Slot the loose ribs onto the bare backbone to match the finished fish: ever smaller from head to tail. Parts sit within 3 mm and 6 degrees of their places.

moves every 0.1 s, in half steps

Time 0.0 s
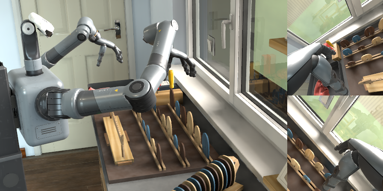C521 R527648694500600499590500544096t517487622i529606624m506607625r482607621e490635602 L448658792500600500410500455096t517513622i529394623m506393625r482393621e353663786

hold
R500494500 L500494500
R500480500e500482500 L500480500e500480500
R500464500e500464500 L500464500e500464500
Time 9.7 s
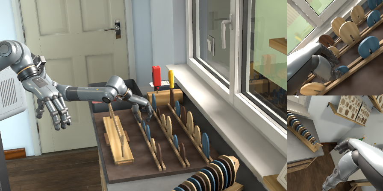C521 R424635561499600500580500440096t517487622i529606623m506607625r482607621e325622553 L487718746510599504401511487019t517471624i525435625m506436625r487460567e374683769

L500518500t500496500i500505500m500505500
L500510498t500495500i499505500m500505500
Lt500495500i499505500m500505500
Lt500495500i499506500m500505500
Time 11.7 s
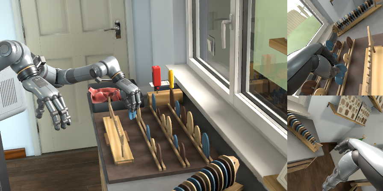C521 R424635561499600500580500440096t517487622i529606623m506607625r482607621e325622553 L475690711511599494424512563000t517461623i524445625m506446624r487458557e380670777

L473500418498554500500
L473500418498554500500
L475500420498556500500
L475500422498554500500
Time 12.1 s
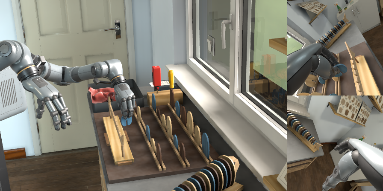C521 R424635561499600500580500440096t517487622i529606623m506607625r482607621e325622553 L469690693507599490456512589000t517461623i524445625m506446624r487458557e390667776

L476500424498552500500
L480502438498544500500
L486506452498532500500
L492510470498520500500
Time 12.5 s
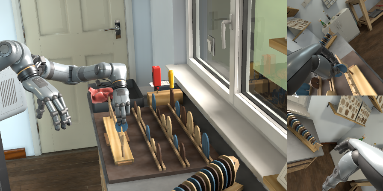C521 R424636561499600500580500440096t517487622i529606623m506607625r482607621e325622553 L465691680504599488483513598000t517461623i524445625m506446624r487458557e401666772

L496510488
L498506498498502500500
hold
L500500500
hold
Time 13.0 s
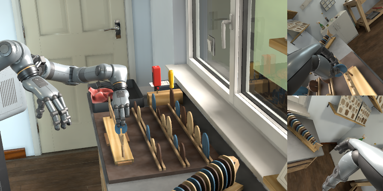C521 R424635561499600500580500440096t517487622i529606623m506607625r482607621e325622553 L465693679504599487485513598000t517461623i524445625m506446624r487458557e402666772

hold
L498500500
L496500502498502498500
L496502504
L496506502498502498500e490500506
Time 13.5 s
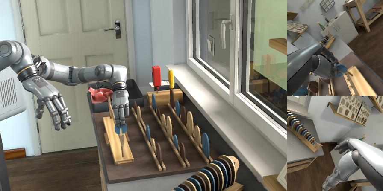C521 R424635561499600500580500440096t517487622i529606623m506607625r482607621e325622553 L464693680504599486486514598000t517461623i524445625m506446624r487458557e401667772

L496518500e490500506
L498530500
L500534500t507465481m500518489r500499500
L500534500
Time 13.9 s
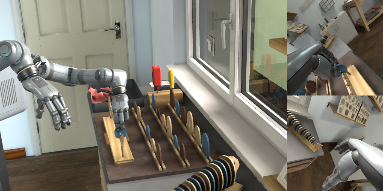C521 R424635561499600500580500440096t517487622i529606623m506607625r482607621e325622553 L464698680505599485487515598000t517461623i524445625m506446624r486458557e399667772

R500500500 L500526500
L500514500
L500506500
hold
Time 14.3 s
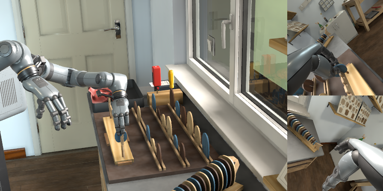C521 R424635561499600500580500440096t517487622i529606623m506607625r482607621e325622553 L464702680505599485487515598000t517461623i524445625m506446624r486457557e399668772

hold
Lt505469485i498519492m500515492
L500502500t502486495i499508497m500507497
Lt500501500i500499500m500499500
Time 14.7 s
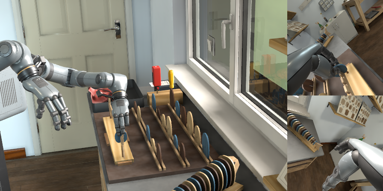C521 R424636561499600500580500440096t517487622i529606623m506607625r482607621e325622553 L464703680505599486487515598000t517462623i524445625m506446625r486457557e399669772

Lt500501500
L500498502t500501500i500498500m500498500
L498498504t500501500i500498500m500498500
L498494504t500504500i500495500m500496500
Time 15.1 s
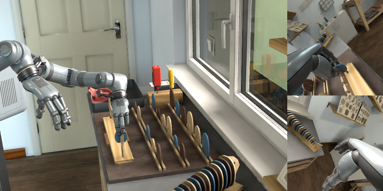C521 R424636561499600500580500440096t517487622i529606623m506607625r482607621e325622553 L464702680505599486487515598005t517464624i524442625m506443625r486457557e398669772

L498490504m500496500r500502504
L500492502i500498500r500501505
Lt500501500r500501505
Lr500501506
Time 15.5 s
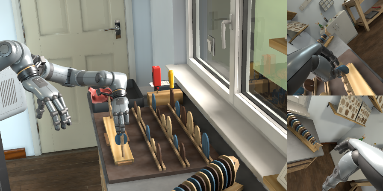C521 R424636561499600500580500440096t517487622i529606623m506607625r482607621e325622553 L464701681505599486487515598012t517468624i525439625m506439625r487458562e398668773

hold
L500496500t500502500i500498500m500498500r500501504
L500486504t500507500i501493500m500493500
L502472510500496500500m500493500
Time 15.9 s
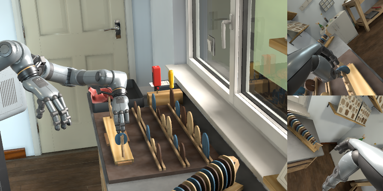C521 R424636561499600500580500440096t517487622i529606623m506607625r482607621e325622553 L464700681505599485487515598016t517470624i525437625m506437625r487460566e398668773

L512458530500486500500
L522450554500476500500
L533466580500462502500
L543486602500452502500
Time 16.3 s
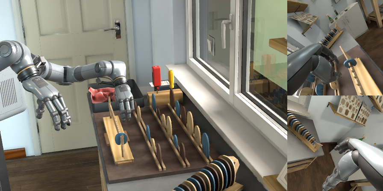C521 R424636561499600500580500440096t517487622i529606623m506607625r482607621e325622553 L470691695508599487465515592026t517474624i525432625m506432625r487460566e393667776

L549496614502448502500
L551500618502446502500
L553502618502444502500
L553502618502444502500
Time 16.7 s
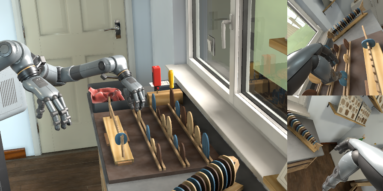C521 R424635561499600500580500440096t517487622i529606623m506607625r482607621e325622553 L480690718511599491434514574026t517474624i525432625m506432625r487460566e383668778

L553504620502444502500
L553510620502444502500
L553526618502444502500
L555542618502444500500
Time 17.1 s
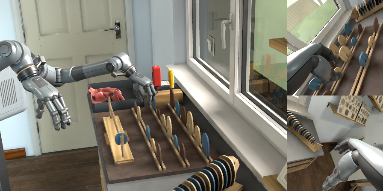C521 R424635561499600500580500440096t517487622i529606623m506607625r482607621e325622553 L492694747512599497407512536026t517474624i525432625m506432625r487460566e380669778

L555560618502444500500
L553570616502446502500
L547572606502450502500
L541566588504458500500
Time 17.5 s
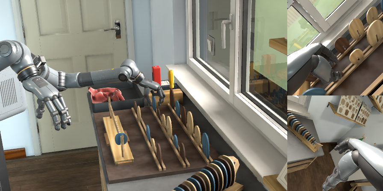C521 R424635561499600500580500440096t517487622i529606623m506607625r482607621e325622553 L503708772511599501401511498026t517474624i525432625m506432625r487460566e384674774

L530550562504470500500
L518532536502480500500
L508516516
hold
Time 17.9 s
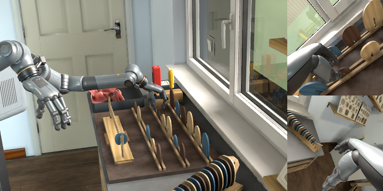C521 R424636561499600500580500440096t517487622i529606623m506607625r482607621e325622553 L506714779510599504402511486026t517474624i525432625m506432625r487460566e388676771

hold
hold
L500510498502498500500t500497500i500505500m500503500
L500520498504498500500t500495500i499507500m500505500
L500526500t500495500m500505500e500502498
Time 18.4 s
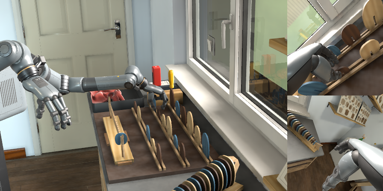C521 R424636561499600500580500440096t517487622i529606623m506607625r482607621e325622553 L506716779510599505402511486021t517472624i525436625m506434625r487460566e388677771

L500524500t500495500i499507499m500505500
L500514500t500496500i499507499m500505500
Lt500496500i499506500m500505500
Lt500496500i500505500m500506500
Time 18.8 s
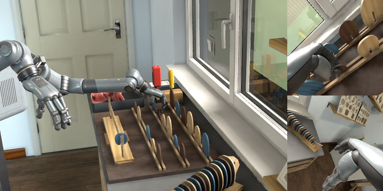C521 R424635561499600500580500440096t517487622i529606623m506607625r482607621e325622553 L506720779510599506402511486008t517467624i524444625m506440625r487460566e388678770

Lt500496500i500505500m500506500
Lt500498500m500506500
L500498500t500494498i500504498m500503498
L500486502t502479492i499511495m500508495r500500498
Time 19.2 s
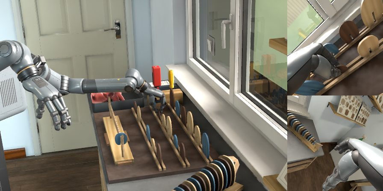C521 R424636561499600500580500440096t517487622i529606623m506607625r482607621e325622553 L506719779510599506402511486003t517466624i524447625m506446625r487460566e388678771

L500468500t505465483i499517492m500514491r500500497
L498440498500502500500t506463480i498520490m500516490
L494418492500504500500i498521490r500500497
L486404472500514500500r500500497
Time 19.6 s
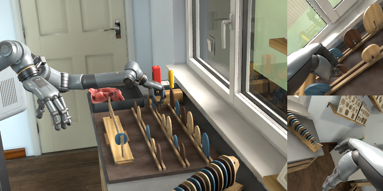C521 R424636561499600500580500440096t517487622i529606623m506607625r482607621e325622553 L506707778511599506401512487000t516462623i524446625m506446624r487460563e388674773

L474404450500524500500t506465481
L464414424500538500500m500517490r500500497
L453432402500548500500
L449458390498554500500
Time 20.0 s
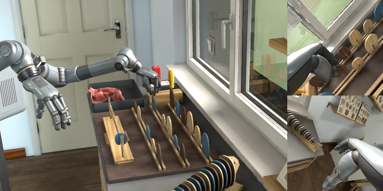C521 R424635561499600500580500440096t517487622i529606623m506607625r482607621e325622553 L499689762512599503402512513000t516462623i524446625m506446624r487459560e384669777

L447482388498556502500i498522489r500499498
L447496388498556502500e486496506
L447500386498556500500e492496504
L447500384498556500500r500499498e502500500
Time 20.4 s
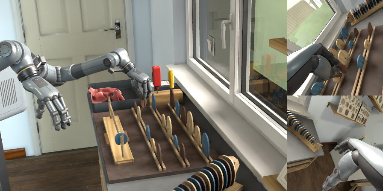C521 R424636561499600500580500440096t517487622i529606623m506607625r482607621e325622553 L487687738512599498415512552000t516462623i524446625m506446624r487459558e381668778

L447500384496556500500e512500498
L447500384496556500500
L447500386498556500500
L449500386498556500500
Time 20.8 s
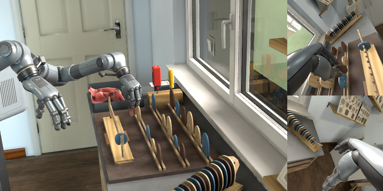C521 R424635561499600500580500440096t517487622i529606623m506607625r482607621e325622553 L476687712510599492444512582000t516462623i524446625m506446624r486458556e385668778

L449502388498556502500
L453510396498550500500
L461518410498542500500
L472520436498530500500
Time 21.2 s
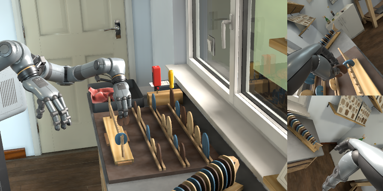C521 R424636561499600500580500440096t517487622i529606623m506607625r482607621e325622553 L466689690506599489477512597000t516462623i524446625m506446624r486458556e395667775

L484518462498520500500m500516491r500499500
L492510482
hold
hold
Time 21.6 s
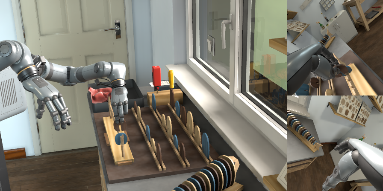C521 R424636561499600500580500440096t517487622i529606623m506607625r482607621e325622553 L463691685505599488486513598000t516462623i524446625m506446624r486457556e398667773

hold
L500504502494498506500
L498510502490496510500
L498520502
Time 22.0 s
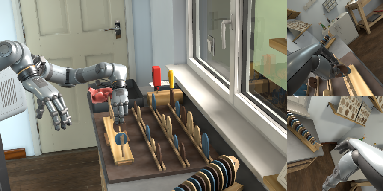C521 R424636561499600500580500440096t517487622i529606623m506607625r482607621e325622553 L463693685501599483483517597000t516462623i524446625m506446624r486457556e396669773

L500530502
L500538500e492502502
L500538498
L500526500
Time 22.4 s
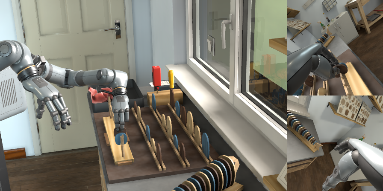C521 R424636561499600500580500440096t517487622i529606623m506607625r482607621e325622553 L463701685500599483483516597000t516462623i524446625m506446624r486457556e395670773

L500514500
hold
hold
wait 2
L500502500t505473488i499518492m500512494
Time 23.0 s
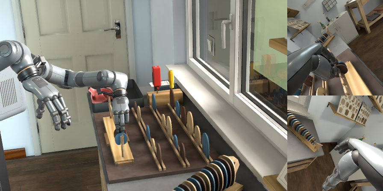C521 R424636561499600500580500440096t517487622i529606623m506607625r482607621e325622553 L463702685501599483483516597000t516462623i524446625m506446624r486457556e394670773

L500504500t502490497i499506498m500504498
Lt500501500i500499500m500499500
Lt500501500i500499500
L498498500t500501500i500498500m500498500
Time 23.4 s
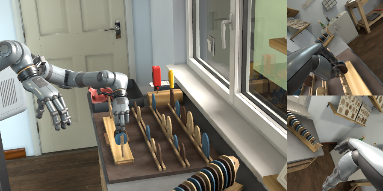C521 R424636561499600500580500440096t517487622i529606623m506607625r482607621e325622553 L463703685501599483483516597003t516465623i524445625m506445624r486457556e394671773

L498496502t500501500i500498500m500498500
L500492504t500503499i500496499m500496499
L500490504t500504499
L498492502t500502500i500495500m500497500r500501502
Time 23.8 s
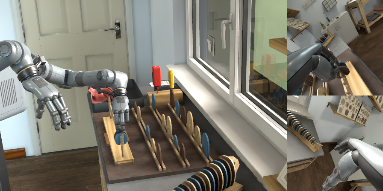C521 R424635561499600500580500440096t517487622i529606623m506607625r482607621e325622553 L463701686501599483483517597009t516467623i525442624m506441623r486457556e394670773

Lt500500501r500502506
L500500500i500498500r500503506
Lm500499501r500502507
L500498500t500503500i500497500m500496501r500501505
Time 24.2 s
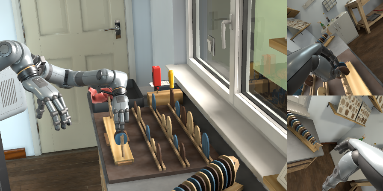C521 R424636561499600500580500440096t517487622i529606623m506607625r482607621e325622553 L463701686501599483483516597012t516467623i525438625m506440624r487459562e394670773

L502490502500498500500t500507500i501493500m500492500
L504480502500494500500m500493500r500500502
L510476502500486500500
L518478502500476502500i500499500
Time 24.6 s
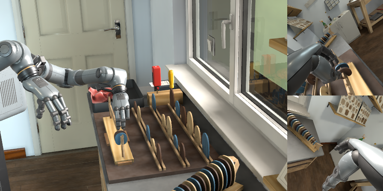C521 R424636561499600500580500440096t517487622i529606623m506607625r482607621e325622553 L464697686502599483478516596025t516474623i525432625m506432625r487460566e394669774

L528488502502464502500
L536496504504454500500
L540500506502448500500
L542500504502444500500
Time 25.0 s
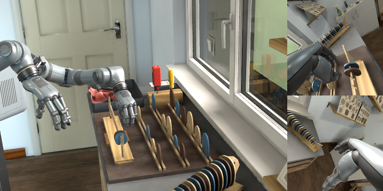C521 R424636561499600500580500440096t517487622i529606623m506607625r482607621e325622553 L472695687505599486448515584025t516474623i525432625m506432625r487460566e394669774

L544500504502444500500
L544500504504444500500
L544502504504444500500
L544502504502444500500
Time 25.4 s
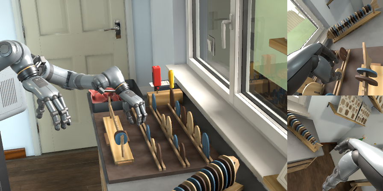C521 R424635561499600500580500440096t517487622i529606623m506607625r482607621e325622553 L481695688510599492418513556025t516474623i525432625m506432625r487460566e398672770

L544506504502444500500
L544514504504444500500
L544534504504446502500
L544552504504446502500
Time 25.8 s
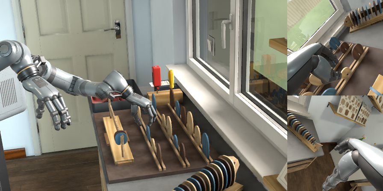C521 R424635561499600500580500440096t517487622i529606623m506607625r482607621e325622553 L491699689511599498402511518025t516474623i525432625m506432625r487460566e406677762

L538562502504452500500
L530560500502462498500
L520546500502474498500
L510530502502486500500
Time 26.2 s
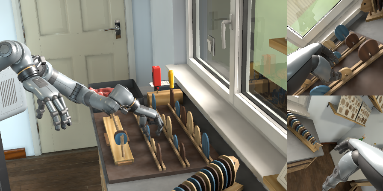C521 R424636561499600500580500440096t517487622i529606623m506607625r482607621e325622553 L497710690511599502401511491026t516474623i525432625m506432625r487460566e410683753

L504516500
L500504500500498500500
hold
hold
